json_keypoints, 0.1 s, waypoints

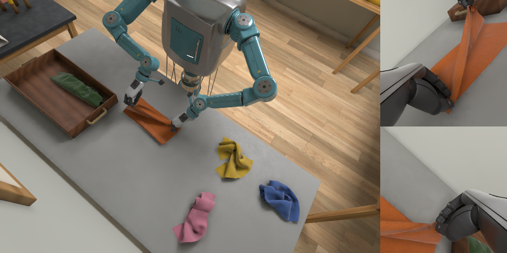R 527 -6 908, 14 -2 -99, 98 -11 14, 0, tips 15 42 122, 21 55 124, 4 55 124. L 449 213 818, -4 -13 -99, -97 26 0, 6, tips 15 -36 125, 21 -57 125, 4 -58 125. Base. Camera 895 492 1792, -44 -20 -87, -59 80 12
{"right": {"points": [510.7, -2.9, 1027.3, 517.5, -4.6, 907.1, 537.2, -6.7, 909.9], "thumb": [15.2, 42.5, 122.2], "index": [21.2, 55.5, 124.4], "middle": [3.8, 54.8, 123.5]}, "left": {"points": [453.1, 229.4, 936.5, 435.8, 216.7, 817.7, 461.3, 209.9, 817.6], "thumb": [15.0, -36.0, 124.8], "index": [20.7, -57.3, 125.3], "middle": [3.7, -57.6, 125.2]}, "base": [0.0, 0.0, 0.000]}

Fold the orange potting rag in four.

{"right": {"points": [523.2, 3.7, 1031.0, 532.2, 1.6, 911.0, 551.7, -1.2, 914.1], "thumb": [16.0, 48.8, 120.3], "index": [20.7, 49.7, 122.3], "middle": [3.8, 54.0, 123.2]}, "left": {"points": [452.9, 229.3, 935.2, 435.2, 216.6, 816.4, 461.3, 209.6, 816.4], "thumb": [15.0, -36.2, 124.8], "index": [20.7, -57.5, 125.3], "middle": [3.2, -58.7, 125.9]}, "base": [0.2, -0.4, 0.000]}
